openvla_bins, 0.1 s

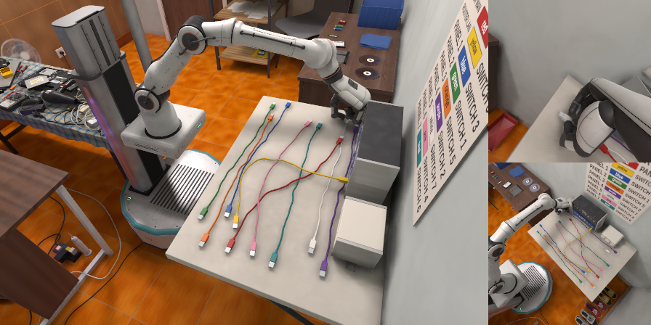R 384 -154 1067, 6 69 73, 94 21 -27, 8, tips 24 45 154, 25 88 157, 9 62 105, -14 57 94, -31 55 84. Base. Camera 698, -5 -68 -73

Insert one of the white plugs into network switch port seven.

128 129 130 128 128 128 15 128 128 128 128 128 128 128 128 128 128 128 128 128 128 128 128 128 128
